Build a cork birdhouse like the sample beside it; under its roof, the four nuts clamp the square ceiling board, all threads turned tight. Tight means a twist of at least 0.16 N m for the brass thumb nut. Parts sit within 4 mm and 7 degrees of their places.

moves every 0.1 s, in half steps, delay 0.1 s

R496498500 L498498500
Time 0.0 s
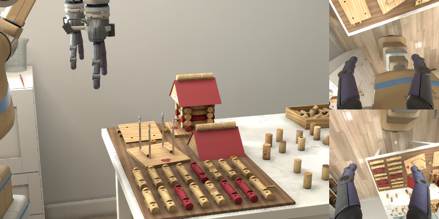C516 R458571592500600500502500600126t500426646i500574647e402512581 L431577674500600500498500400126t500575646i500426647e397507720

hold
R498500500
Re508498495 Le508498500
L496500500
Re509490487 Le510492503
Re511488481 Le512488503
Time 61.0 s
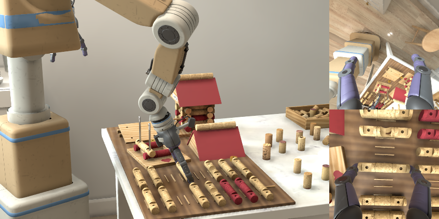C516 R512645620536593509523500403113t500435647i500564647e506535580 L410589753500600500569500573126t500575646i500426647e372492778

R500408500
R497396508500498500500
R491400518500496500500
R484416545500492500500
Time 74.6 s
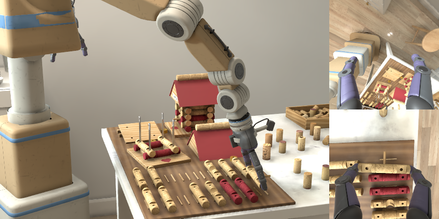C516 R557641601530596503508500400113t500435647i500565647e508530578 L411589753500600500569500573126t500575646i500426647e372492778

R428462566500538500500e510478513
R427464568500538500500
R428468563499538502500
R427466565499540502500
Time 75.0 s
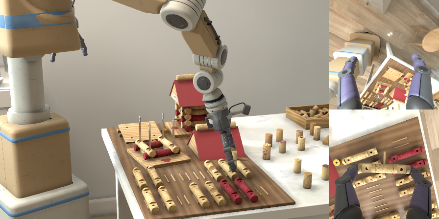C516 R542633614529595494480500402113t500435647i500565647e510527581 L411589753500600500569500573126t500575646i500426647e372492778

R428466566499540502500
R428468566500540500500
R427468565500540500500
R427466565499540502500e499500589
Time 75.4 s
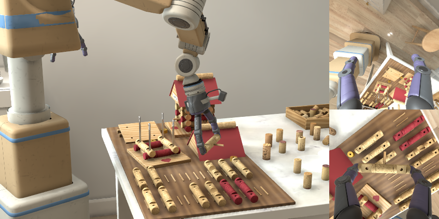C516 R527627628527595487452501412113t500435647i500565647e510529594 L410589753500600500569500573126t500575646i500426647e372492778

R429466565499540502500e497484600
R429466565499540502500e493472607
R429468562499540502500e485466606
R429468562499540502500e478464603
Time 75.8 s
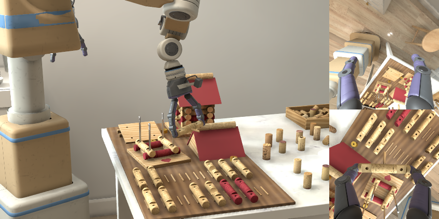C516 R512620642521596480429501429113t500435647i500565647e509523615 L410589753500600500569500573126t500575646i500426647e372492778

R430466560499540502500e470462600
R430466560500538500500e465460591
R435470557500536500500e461462583
R456488539499528502500e466476559
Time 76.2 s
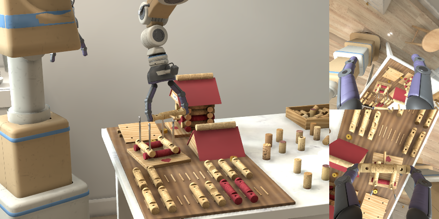C516 R498613655515595474413501451113t500435647i500565647e502515634 L410589753500600500569500573126t500575646i500426647e372492778

R472502524499518502500e474490538
R487506508502508501500e488494516
R496502499e496498505
hold
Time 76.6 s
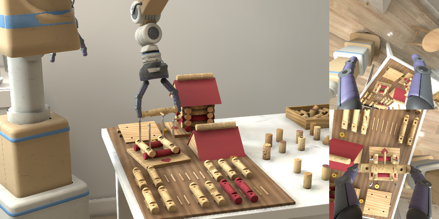C516 R494614659513596473409500459113t500435647i500565647e499513639 L410589753500600500569500573126t500575646i500426647e372491778

hold
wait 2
R501498496
R502498494
R502498494
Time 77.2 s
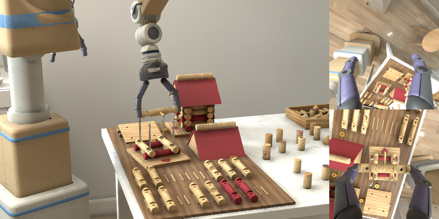C516 R494614659512596473409500458113t500435647i500565647e499514639 L410589753500600500568500573126t500575646i500426647e372492778

hold
hold
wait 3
R504504485500502500500
R506512475
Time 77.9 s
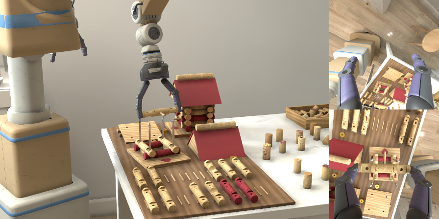C516 R495614658512596473409500458113t500435647i500565647e500514638 L410589753500600500569500573126t500575646i500426647e372492778

R506516475
R503516482
R502514491
R500510497
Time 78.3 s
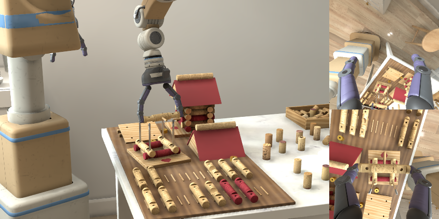C516 R496618654512596473409500459113t500435647i500565647e501516636 L410589753500600500569500573126t500575646i500426647e372492778

R500510497
R498510496
hold
hold
